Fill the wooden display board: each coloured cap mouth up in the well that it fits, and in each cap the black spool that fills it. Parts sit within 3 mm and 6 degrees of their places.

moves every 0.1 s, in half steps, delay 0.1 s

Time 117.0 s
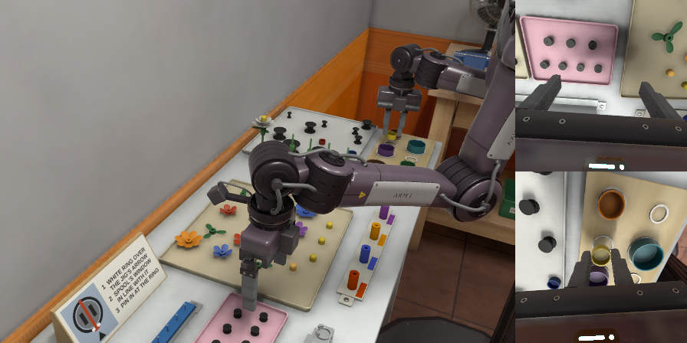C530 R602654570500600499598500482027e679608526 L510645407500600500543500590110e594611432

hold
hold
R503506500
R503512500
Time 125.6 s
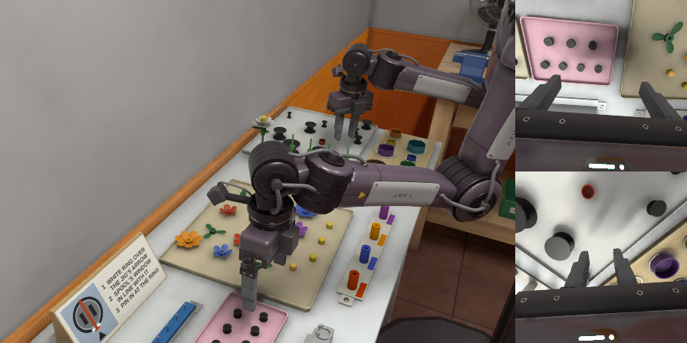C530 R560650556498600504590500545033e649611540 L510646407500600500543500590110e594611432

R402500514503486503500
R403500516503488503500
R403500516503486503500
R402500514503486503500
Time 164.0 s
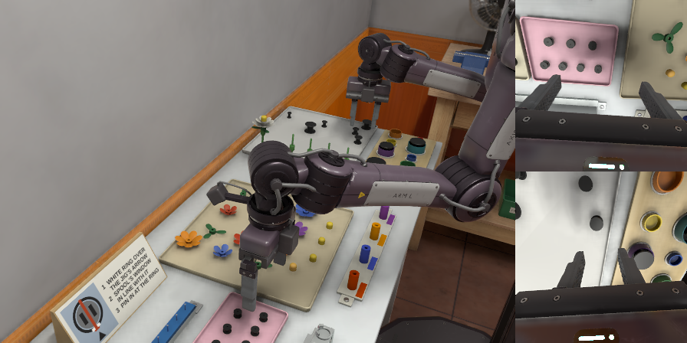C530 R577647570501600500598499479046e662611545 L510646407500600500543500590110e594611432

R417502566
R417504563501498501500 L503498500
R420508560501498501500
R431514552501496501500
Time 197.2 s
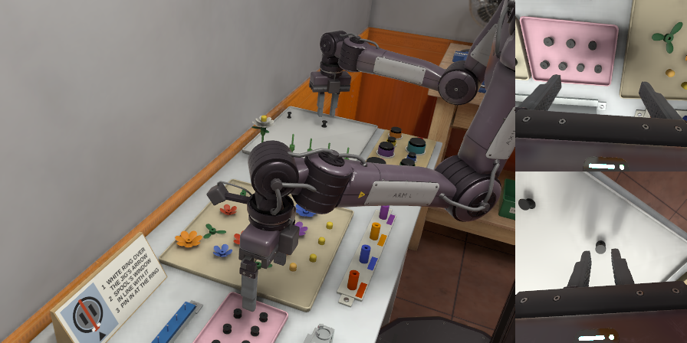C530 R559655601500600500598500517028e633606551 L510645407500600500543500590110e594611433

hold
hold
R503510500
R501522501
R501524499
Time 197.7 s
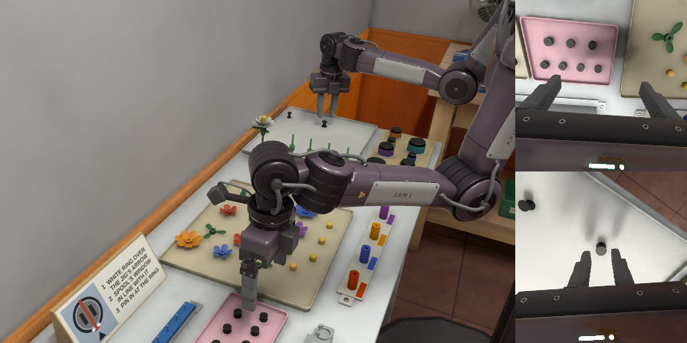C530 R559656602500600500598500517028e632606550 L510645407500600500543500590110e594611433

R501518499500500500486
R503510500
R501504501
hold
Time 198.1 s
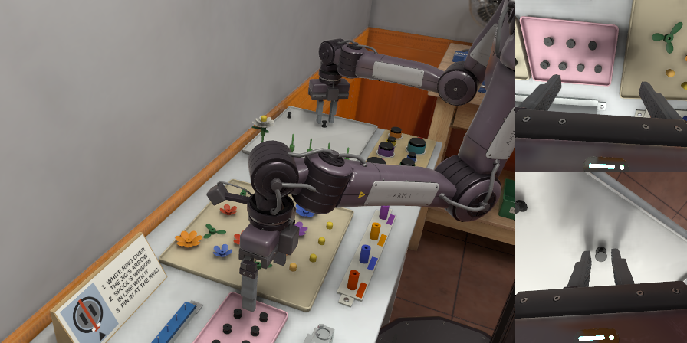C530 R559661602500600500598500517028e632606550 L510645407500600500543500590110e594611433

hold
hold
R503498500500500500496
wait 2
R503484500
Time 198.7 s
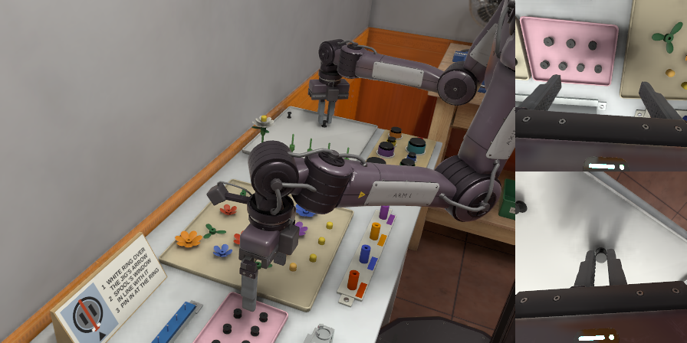C530 R559661602500600500598500517016e632606550 L510645407500600500543500590110e594611433

R503468497
R509460486500498500500
R518462470500496500500
R531470445500494500500
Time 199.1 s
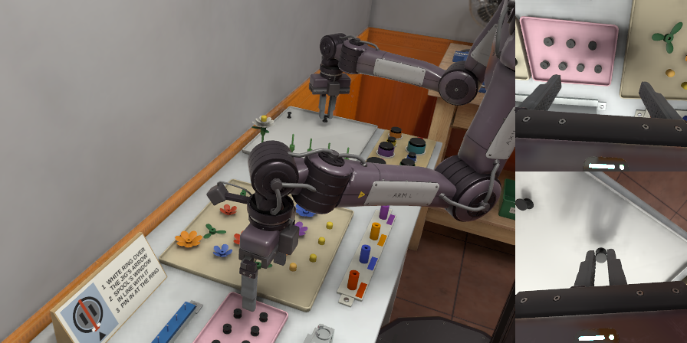C530 R559655601500600500598500518016e633607550 L510645407500600500543500590110e594611433

R540478425500492500500
R546484414499490499500
R548490410497488500500
R548494410497488500500
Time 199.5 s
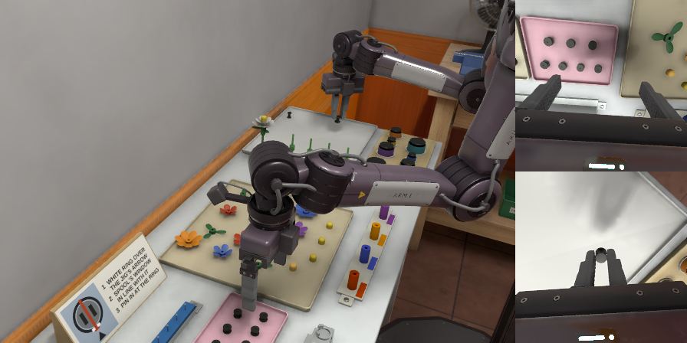C530 R567650586500600501597500524016e646610546 L510645407500600500543500590110e594611433

R548496410500488500500
R548496410500490500500
R548496410499490499500
R548498413499488499500
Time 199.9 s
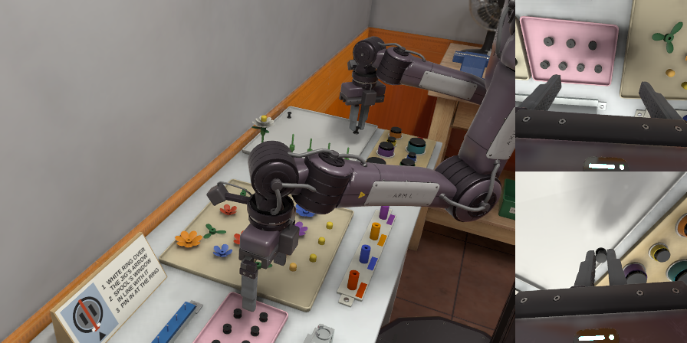C530 R577649565499600501595500532016e661611542 L510646407500600500543500590110e594611433

R545502416500488500500
R538508429500492500500
R529514446497494500500
R520520465497496500500
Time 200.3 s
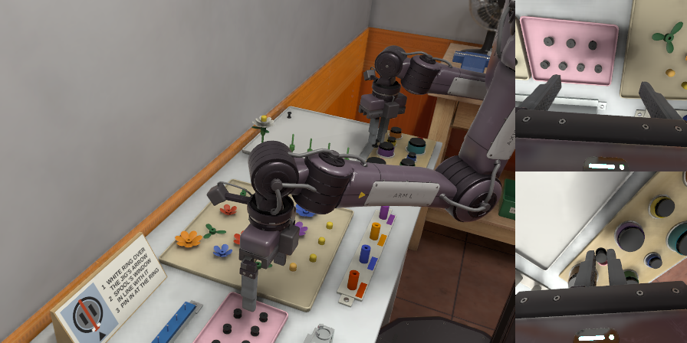C530 R586650547500600501592500540016e674609542 L510645407500600500543500590110e594611432

R509520481
R505512493
hold
hold
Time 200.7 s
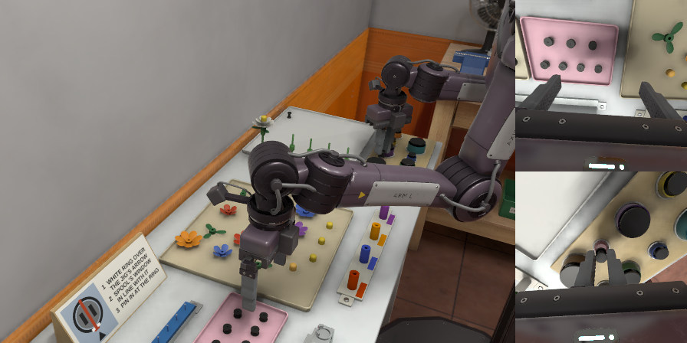C530 R589653542500600500591500541016e677608541 L510646407500600500543500590110e594611432

hold
R504506502
R503514503
R501516501
R501514501
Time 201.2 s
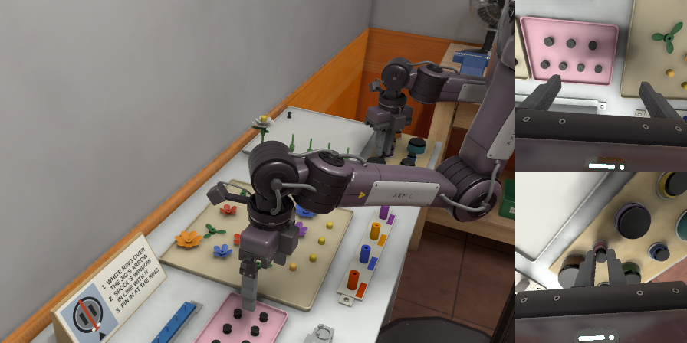C530 R589655542500600500591500541016e677608540 L510645407500600500543500590110e594611432

R501512501
R503510500500500500510
R501504499500500500509
hold
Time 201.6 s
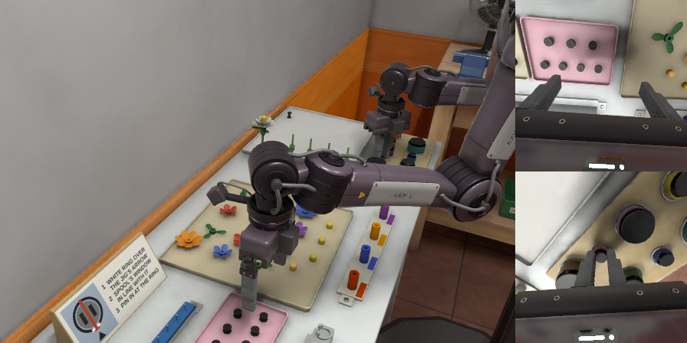C530 R589658543500600500591500541016e677609539 L510646407500600500543500590110e594611432

R501500501
hold
hold
hold
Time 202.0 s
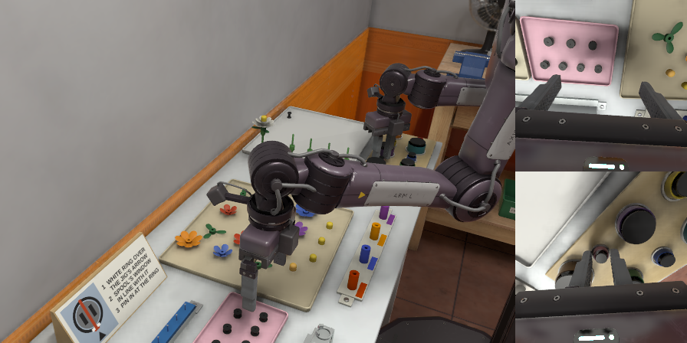C530 R589658543500600500591500541025e677609538 L510646407500600500543500590110e594611432

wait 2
R503484500
R501468501
R491462514501498501500
R479464530501496501500
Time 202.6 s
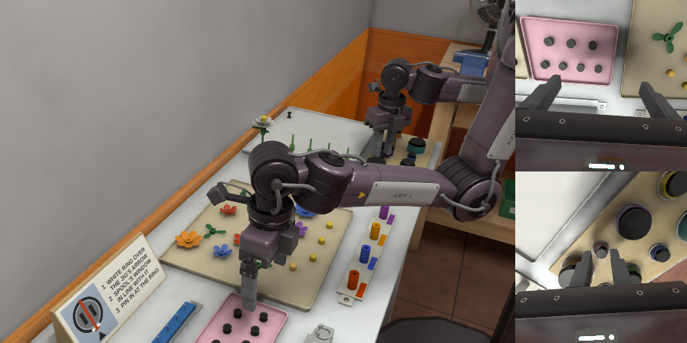C530 R588654543500600500591500541025e677608540 L510645407500600500543500590110e594611432

R464472552504492502500
R449482569504488502500
R440492580506486503500
R439498581506484503500
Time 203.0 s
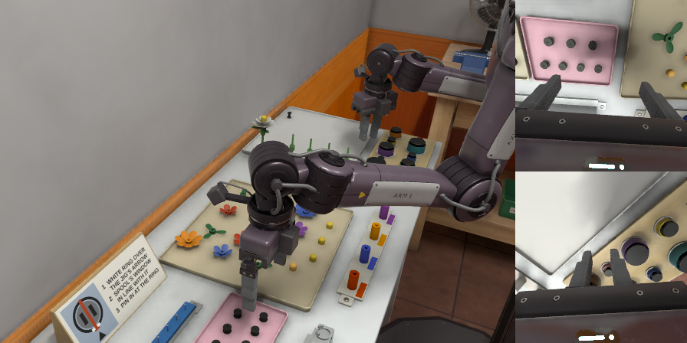C530 R579649555498600502588500548025e668610542 L510646407500600500543500590110e594611432

R440498582507484505500
R440500582507486505500
R440500582507486505500
R439500581505484506500
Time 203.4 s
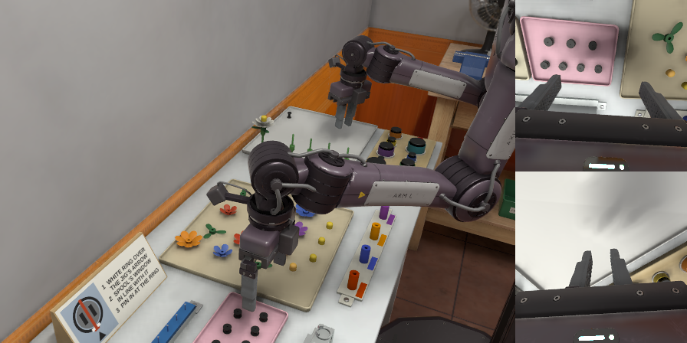C530 R565649573496600507582500558025e654611543 L510645407500600500543500590110e594611432

R439500581505484506500
R440500580505486506500
R440500582505486506500
R440500582505484506500
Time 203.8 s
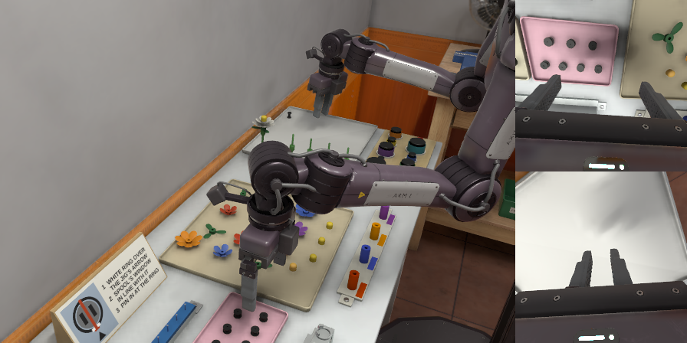C530 R551649591491599509574500567025e638609547 L510646407500600500543500590110e594611433

R440502580507484505500
R443506577505486506500
R450510570505488506500
R461516555505492506500
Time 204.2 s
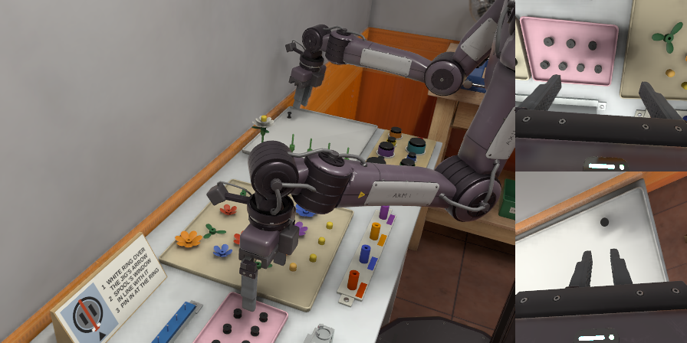C530 R538651608487598511566500575025e624602553 L510646407500600500543500590110e594611433

R476520536504496504500
R489520521501498501500
R498512510
hold
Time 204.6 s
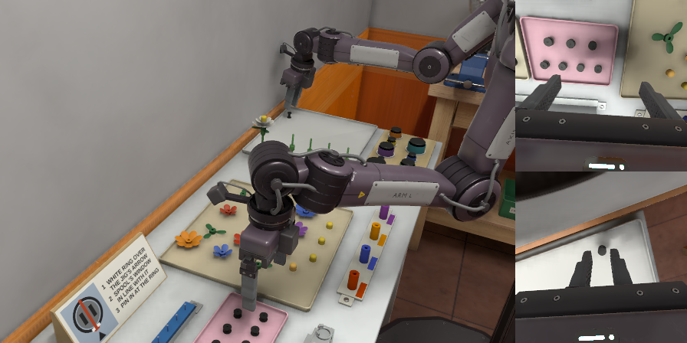C530 R532655615485598512564500577025e617596558 L510645407500600500543500590110e594611433

hold
hold
hold
R504512499
R504522499
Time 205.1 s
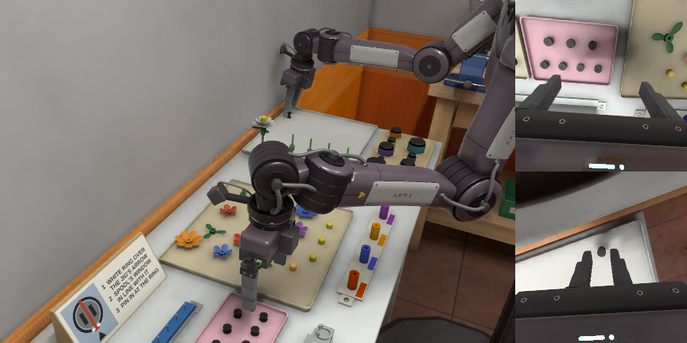C530 R532655615485598513564500577025e617596558 L510645407500600500543500590110e594611433

R503524497
R501516499500500500486
R503510500
hold
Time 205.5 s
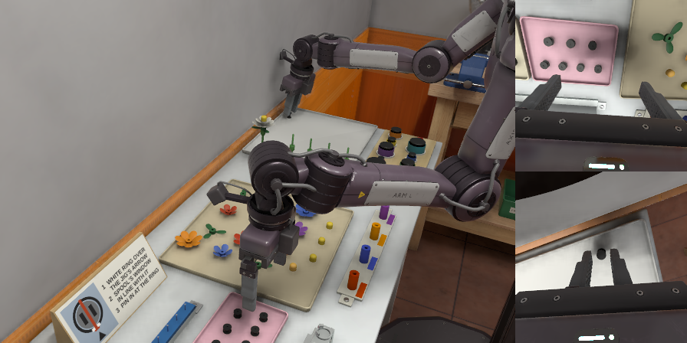C530 R533660615485598512564500577025e616596558 L510645407500600500543500590110e594611433

R503500500
hold
R503500500500500500497
R503500500500500500497
R503500500500500500497
R501500499500500500497
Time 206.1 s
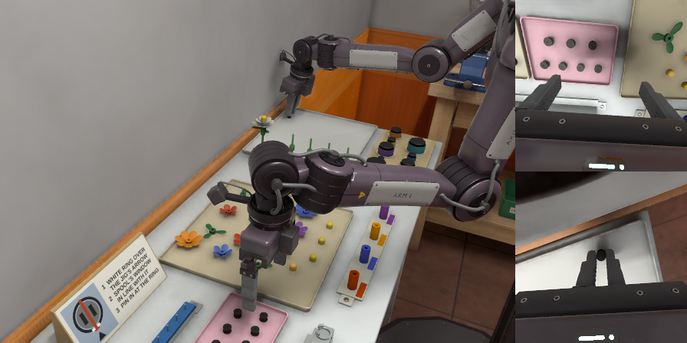C530 R533661615485598513564500577013e616595559 L510645407500600500543500590110e594611433

R501500499500500500497
R503500500500500500497
R503500500500500500497
R503496500500500500497
R503484500501500501497
R504468499501500501497
R517462492499500501497
R536460486499500501497
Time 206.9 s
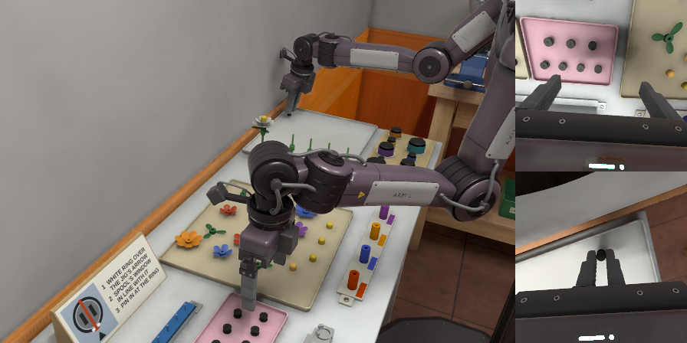C530 R533658615485598513564500577013e617596558 L510645407500600500543500590110e594611433

R561470474500500500497
R581478467500500500497
R592488461500500500497
R597492460499500499497
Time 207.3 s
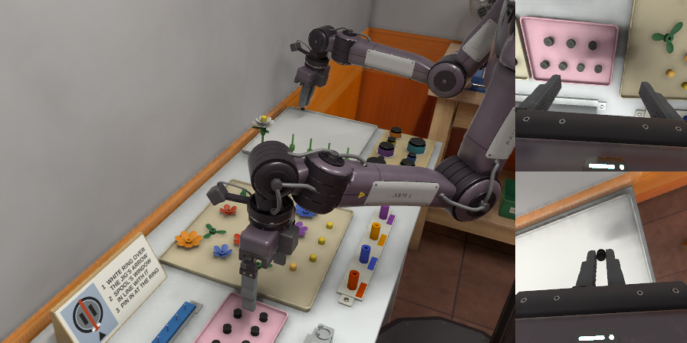C530 R545651610484598513564500577013e628604552 L510645407500600500543500590110e594611433

R598496459499500499497
R598498459500500500497
R598500459500500500497
R594498460499502499497
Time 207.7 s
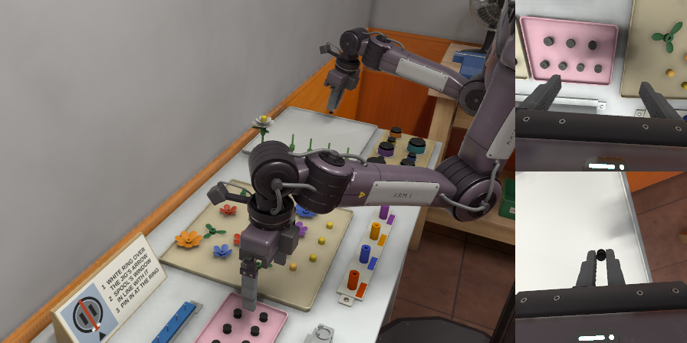C530 R568650600484598513564500577013e651612538 L510645407500600500543500590110e594611433

R579498468499514499497
R563500474500528500497
R555500477500534500506
R553498478499534499500
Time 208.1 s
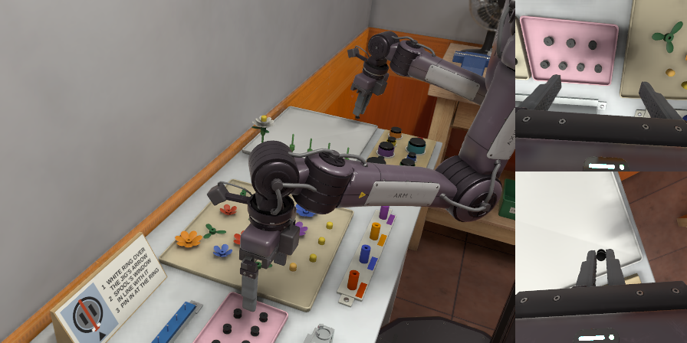C530 R583649594485598514572500570013e662612532 L510645407500600500543500590110e594611432

R553498478499534499500
R555500480500536500500
R555498480500536500500
R552498480500534500500
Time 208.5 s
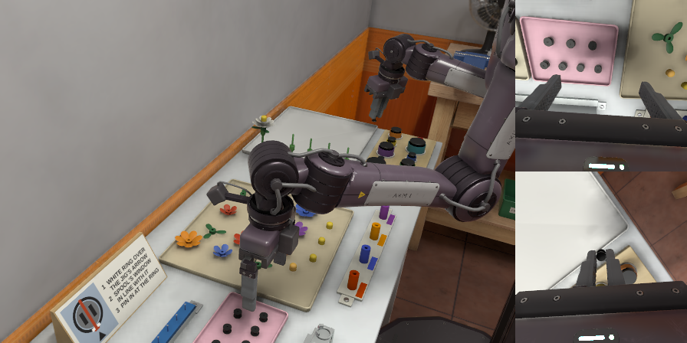C530 R594649589490598518587500548013e675609531 L510645407500600500543500590110e594611432

R552498480500534500500
R553498478500534500500
R553500478500534500500
R553500478500536500500
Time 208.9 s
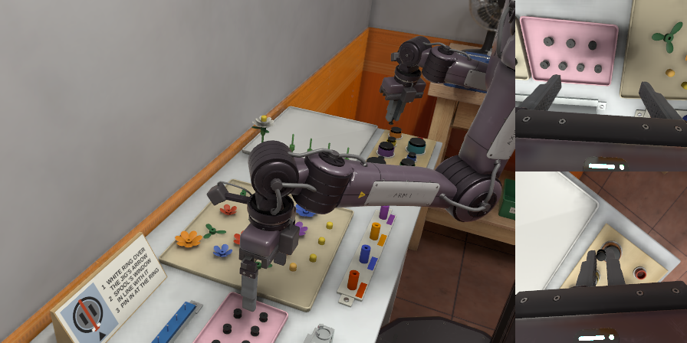C530 R606648584495598520597500524013e687605532 L510645407500600500543500590110e594611432

R553502478499536499500
R552504480499534499500
R552510480500532500500
R548514481500530500500
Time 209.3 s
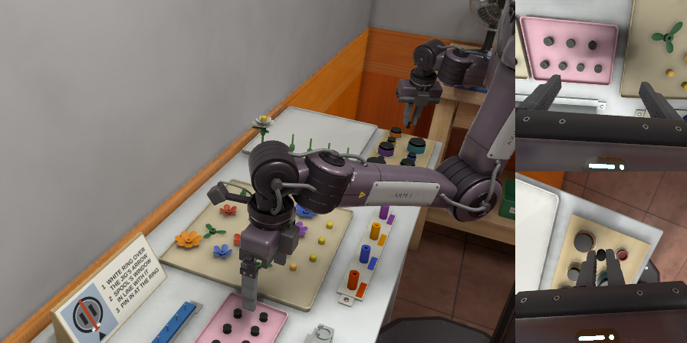C530 R617649580501598520600500497013e698599533 L510645407500600500543500590110e594611432

R536518486500518500500
R522520491500506500500
R510514496
hold
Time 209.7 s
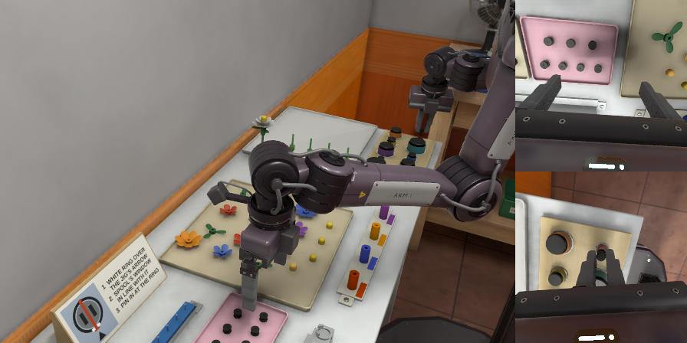C530 R625653576503598520598500483013e703595530 L510645407500600500543500590110e594611432

hold
hold
R501506501
R501514501
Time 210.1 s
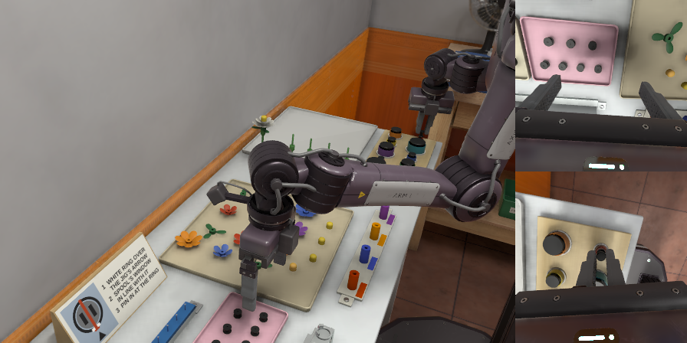C530 R625654577503598520599500483013e703595529 L510645407500600500543500590110e594611432

R501516501
R501514501
R503512500
R501508499500500500510
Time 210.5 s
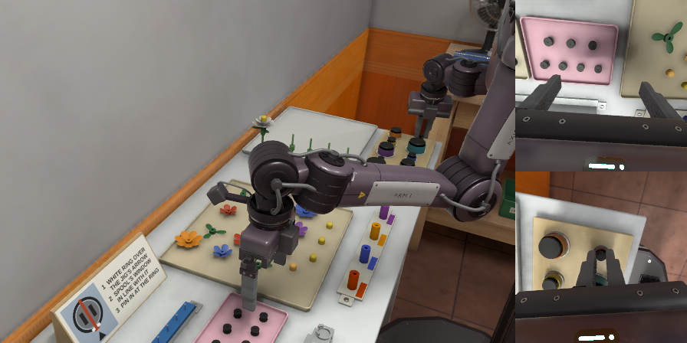C530 R625657577504598520599500483013e702596527 L510645407500600500543500590110e594611432

R500504500500500500509
hold
hold
hold
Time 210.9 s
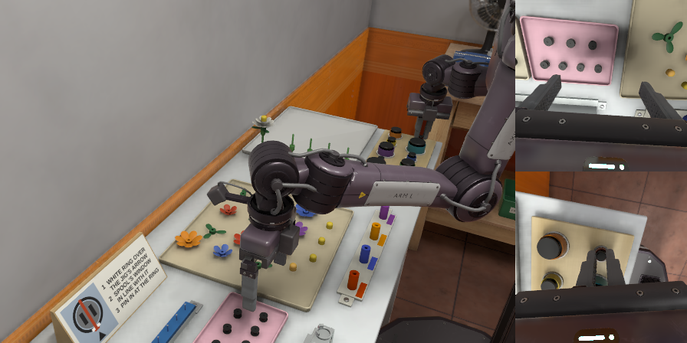C530 R625658577504598520599500483022e701596527 L510646407500600500543500590110e594611432

hold
R503500500
hold
hold
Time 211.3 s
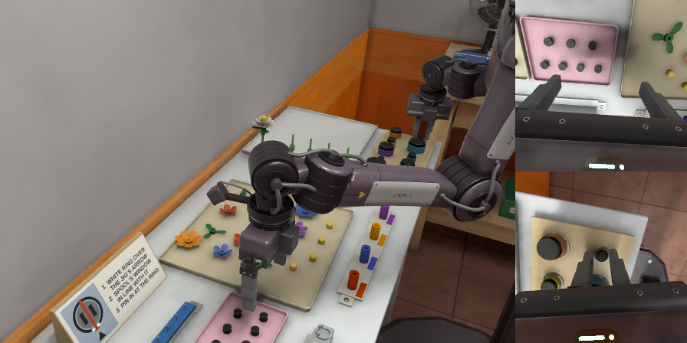C530 R625658577504598520599500483022e701596527 L510645407500600500543500590110e594611432

hold
R503482500
R501462499499500501540
R492448494497500503540
R478440488496500501540e499502555
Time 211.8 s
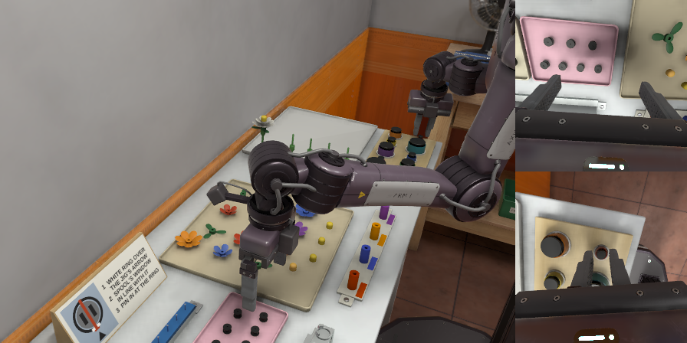C530 R625654577503598519599500483022e702596528 L510645407500600500543500590110e594611432

R461440481492500500540e482514563
R450444475487500501540e461526549
R443450471486500502540e446534536
R441456468484500504540e438536527
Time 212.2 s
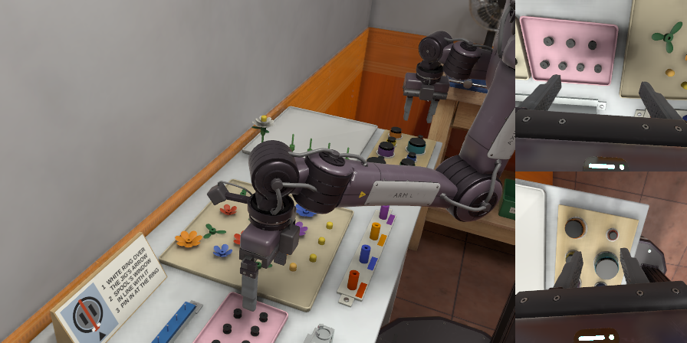C530 R617642573502599513598500483059e699598539 L510645407500600500543500590110e594611432

R446464471487500504537e438532519
R454472474489500502500e443526512
R465478480490500501500e452520501
R474484486493500501500e460518477
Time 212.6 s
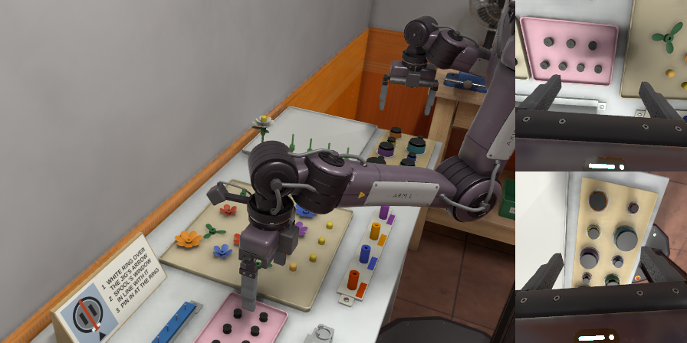C530 R605633566501600504598500483110e686605544 L510646407500600500543500590110e594611432

R488492492496500501500e476514473
R497498497
hold
hold
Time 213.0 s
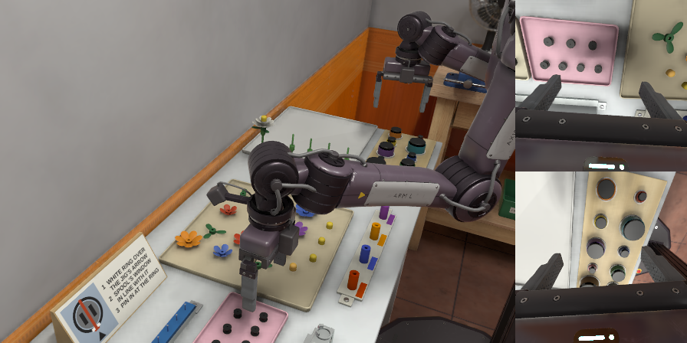C530 R601631564500600500598500483110e681607541 L510646407500600500543500590110e594611432

hold
hold
hold
hold
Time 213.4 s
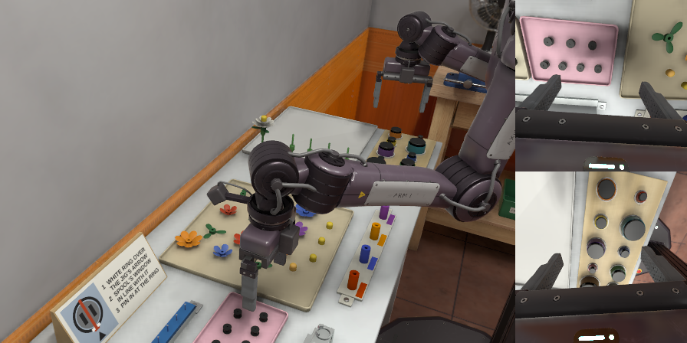C530 R601631565500600500598500483110e681607541 L510645407500600500543500590110e594611432

hold
hold
hold
hold
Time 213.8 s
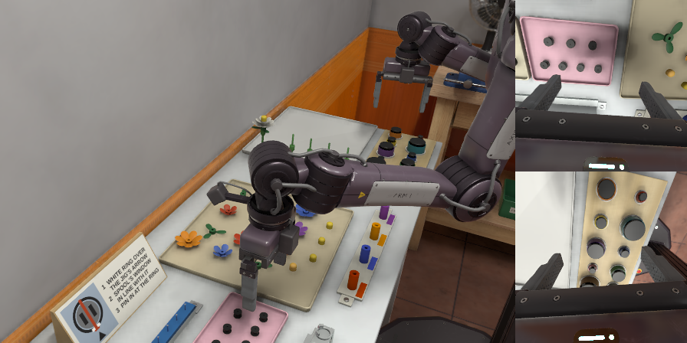C530 R601631565500600500598500483110e681607541 L510645407500600500543500590110e594611432

done
